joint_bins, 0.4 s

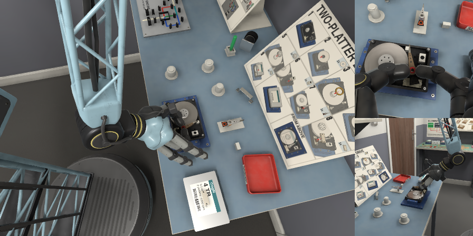R joints -50 64 -6 140 14 -65 105, 470 302 76, 64 28 -72, 41 -91 0, 8, tips 0 -19 158, 30 103 173, 0 13 160, -30 103 172. Torso joints 695. Camera 472 103 658, -4 37 -93, 99 10 -1

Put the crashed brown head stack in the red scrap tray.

137 118 113 120 121 148 123 0 128 128 128 128 122 131 128 128 128 128 123 130 128
